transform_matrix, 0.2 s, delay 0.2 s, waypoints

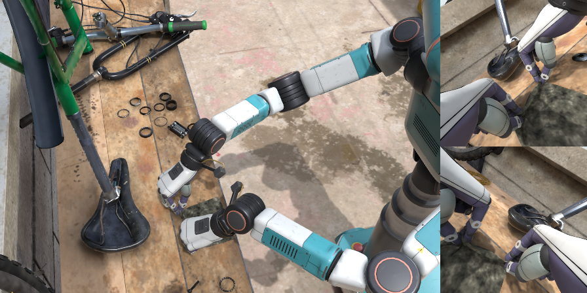R 711 -58 768, 0 16 -99, 98 20 3, 0, tips 15 41 124, 24 52 120, 8 51 125, -8 29 64, -17 31 56. L 682 42 768, 0 -16 -99, -98 21 -3, 0, tips 15 -40 123, 24 -52 120, 6 -51 124, -8 -28 64, -17 -31 56. Camera 774 650 1845, -16 -63 -76, -97 24 0
right matrix: -0.207 0.978 0.002 0.711 0.966 0.204 0.160 -0.058 0.156 0.035 -0.987 0.768; gripper: 0.000; thumb: 0.015 0.041 0.124; index: 0.024 0.052 0.120; middle: 0.008 0.051 0.125; ring: -0.008 0.029 0.064; little: -0.017 0.031 0.056
left matrix: -0.210 -0.978 0.000 0.682 -0.965 0.207 -0.162 0.042 0.159 -0.034 -0.987 0.768; gripper: 0.000; thumb: 0.015 -0.040 0.123; index: 0.024 -0.052 0.120; middle: 0.006 -0.051 0.124; ring: -0.008 -0.028 0.064; little: -0.017 -0.031 0.056

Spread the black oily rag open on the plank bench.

right matrix: -0.199 0.980 0.004 0.716 0.966 0.195 0.168 -0.057 0.164 0.037 -0.986 0.764; gripper: 0.016; thumb: 0.015 0.025 0.123; index: 0.026 0.072 0.123; middle: 0.007 0.070 0.123; ring: -0.009 0.030 0.074; little: -0.017 0.031 0.064
left matrix: -0.218 -0.976 -0.001 0.686 -0.963 0.215 -0.165 0.041 0.161 -0.035 -0.986 0.764; gripper: 0.025; thumb: 0.015 -0.020 0.123; index: 0.025 -0.071 0.123; middle: 0.007 -0.077 0.125; ring: -0.009 -0.032 0.072; little: -0.017 -0.032 0.067
